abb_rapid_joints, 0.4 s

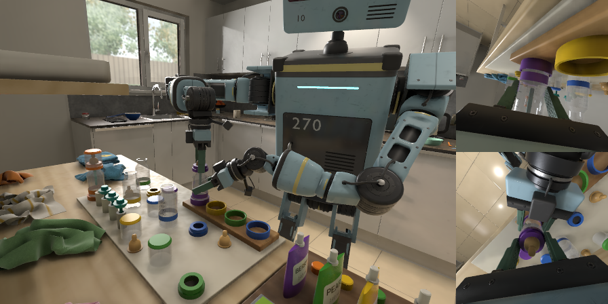R joints 106 73 -98 133 86 -85 105, 331 -312 146, 1 0 -100, 70 71 0, 49. L joints 59 -10 -84 87 19 -44 29, 331 -312 75, 29 -81 -51, 95 32 2, 51. Torso joints 489. Base. Camera 907 128 380, -83 -49 -25, -51 86 3
T_ROB_R: MoveAbsJ [106.2,73.3,-97.6,133.5,85.8,-85.3,105.2], vmax, fine, tool0;
T_ROB_R: g_MoveTo 49.0;
T_ROB_L: MoveAbsJ [59.1,-10.1,-84.4,87.1,18.7,-44.4,28.6], vmax, fine, tool0;
T_ROB_L: g_MoveTo 50.6;
Set_torso [488.9];
Set_base [0.0,0.0,0.0];

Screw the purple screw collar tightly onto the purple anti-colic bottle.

T_ROB_R: MoveAbsJ [105.5,73.3,-97.4,133.4,85.9,-85.1,154.8], vmax, fine, tool0;
T_ROB_R: g_MoveTo 43.4;
T_ROB_L: MoveAbsJ [59.0,-10.1,-84.4,86.9,18.8,-44.1,28.7], vmax, fine, tool0;
T_ROB_L: g_MoveTo 40.0;
Set_base [0.1,0.0,0.0];
